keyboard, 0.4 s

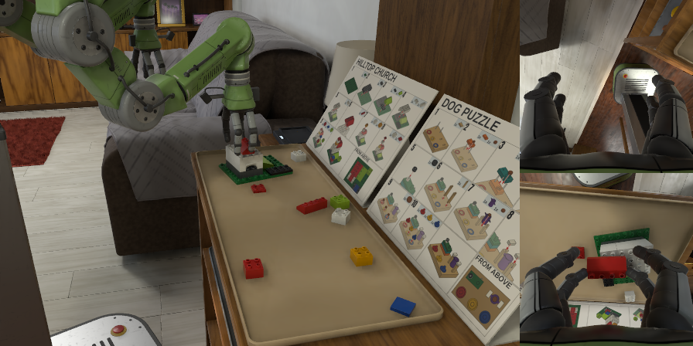R -50 418 1125, 2 100 0, -31 1 95, 76, tips 19 -46 146, 18 46 146, -18 38 147, -18 -37 146. L -332 334 1443, 0 100 0, 56 0 -83, 126, tips 18 74 147, 18 -74 147, -18 -74 147, -18 74 147. Base. Camera 523, 0 41 91, 100 0 0

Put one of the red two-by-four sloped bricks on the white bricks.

R> a23 f5 w37 q6 x1
